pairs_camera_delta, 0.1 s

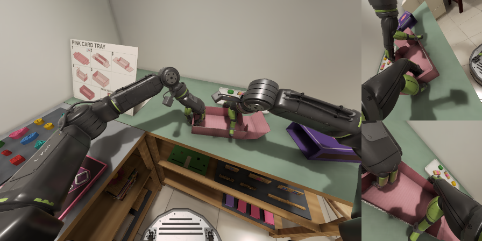R 198 4 518, -2 72 69, 13 -68 72, 96, tips 14 -35 107, 21 127 109, 4 128 110, -13 126 109, -29 119 90. L 57 7 537, -1 69 73, -99 -11 10, 6, tips 15 -36 124, 23 -57 124, 6 -57 124, -10 -44 55, -22 -41 51. Base. Head 0 45. Camera 1204, 0 -71 -71

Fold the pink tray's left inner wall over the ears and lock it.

R: position x=+0 y=+1 z=+2 rotation rx=+0.5 ry=+0.1 rz=-0.1 thumb thumb_x=+1 thumb_y=+3 thumb_z=+3 index index_x=+0 index_y=-1 index_z=+0 middle middle_x=+0 middle_y=+0 middle_z=+0 ring ring_x=+0 ring_y=+0 ring_z=+0 little little_x=+0 little_y=+1 little_z=-1 | L: position x=+0 y=+5 z=+3 rotation rx=-0.8 ry=-0.3 rz=-0.2 grip=-6 thumb thumb_x=+0 thumb_y=-8 thumb_z=-2 index index_x=+0 index_y=+0 index_z=+0 middle middle_x=+0 middle_y=+0 middle_z=-1 ring ring_x=+0 ring_y=+1 ring_z=+2 little little_x=+1 little_y=+0 little_z=+1 | base forward=+0 left=+0 turn_left=+0.0
